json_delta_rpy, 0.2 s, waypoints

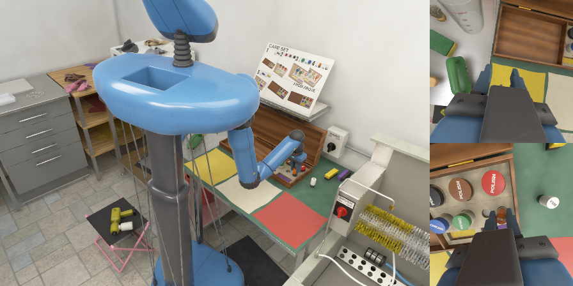R 476 -364 922, 19 -6 -98, -27 -96 0, 23. L 443 129 1026, 54 -16 -83, -28 -96 0, 44. Base. Camera -844 -687 1949, 70 44 -56, 53 -85 0

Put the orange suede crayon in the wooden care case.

{"right": {"position": {"x": -0.2, "y": 0.5, "z": -1.7}, "grip": 0.20}, "left": {"position": {"x": -0.1, "y": 0.2, "z": 0.1}, "rotation": {"roll": 0.0, "pitch": -0.1, "yaw": 0.0}}, "base": {"forward": -0.2, "left": 0.0, "turn_left": 0.0}}
